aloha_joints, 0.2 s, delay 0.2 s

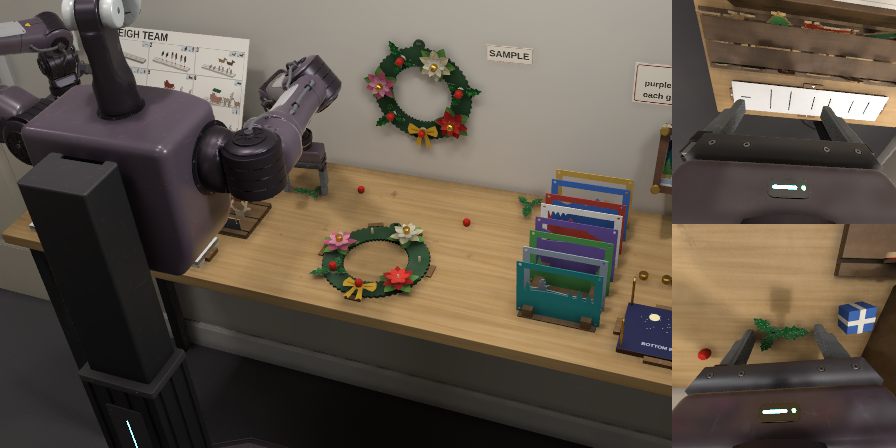R joints 89 -4 -127 52 -58 21 -34, 577 -22 17, 0 0 -100, -9 100 0, 86. L joints -4 115 -3 117 -71 19 121, 373 424 209, 0 0 -100, 0 -100 0, 110. Torso joints 767. Base. Camera -967 -913 1242, 70 38 -60, 39 -91 -11
[-0.073, 2.009, -0.058, 2.047, -1.242, 0.324, 2.106, 1.00, 1.552, -0.063, -2.223, 0.899, -1.018, 0.365, -0.587, 0.78, 0.767, 0.000, 0.000, 0.000]

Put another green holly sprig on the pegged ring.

[-0.074, 2.009, -0.058, 2.047, -1.241, 0.323, 2.106, 1.00, 1.541, -0.066, -2.219, 0.886, -1.021, 0.361, -0.595, 0.63, 0.767, 0.000, 0.000, -0.001]
